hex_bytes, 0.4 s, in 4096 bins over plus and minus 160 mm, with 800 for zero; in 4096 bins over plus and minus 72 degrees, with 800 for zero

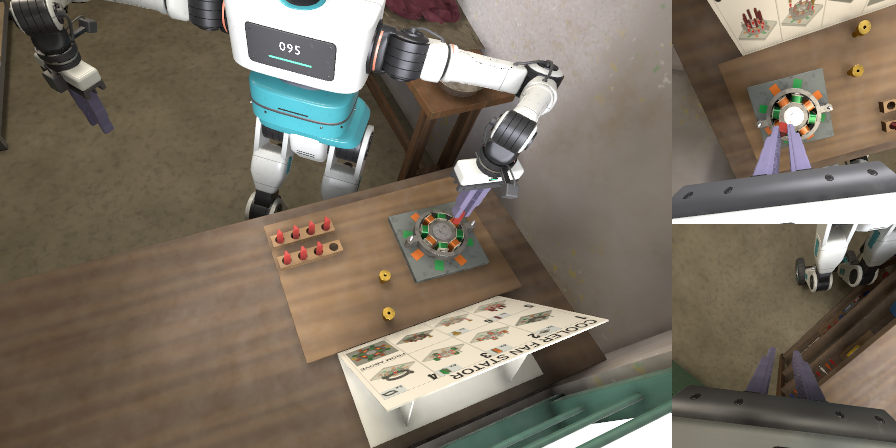R -493 708 678, 0 100 0, 84 0 -54, 32. L 351 755 508, -1 100 0, -98 -1 -20, 14. Base. Camera 900, 6 85 52, 100 -8 0

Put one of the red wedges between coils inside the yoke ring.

800800800800800800C0980F7358267F77FB78BFFF800800800
